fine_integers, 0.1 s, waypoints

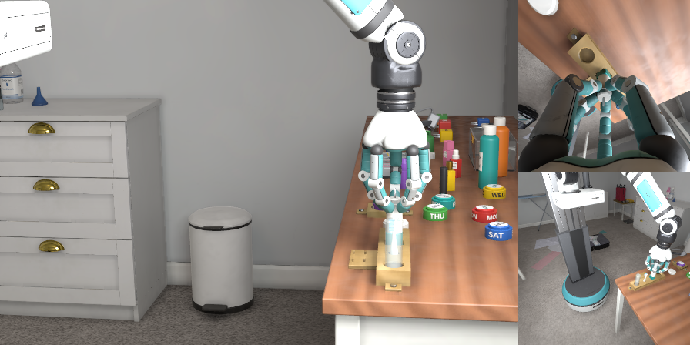R 700 184 93, -1 -1 -100, -20 -98 1, 19, tips 0 -18 146, 17 -7 146, 12 13 146, -7 15 146, -17 -2 146. Base. Camera 478 -1100 433, 0 98 -22, 100 -1 -2
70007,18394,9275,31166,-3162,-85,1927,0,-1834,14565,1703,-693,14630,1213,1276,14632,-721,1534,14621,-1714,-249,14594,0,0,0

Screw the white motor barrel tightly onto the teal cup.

70076,18405,9278,31070,-3975,-103,442,0,121,13378,-792,921,12630,-1192,-619,12633,266,-1171,12722,1187,-361,12795,39,-8,1
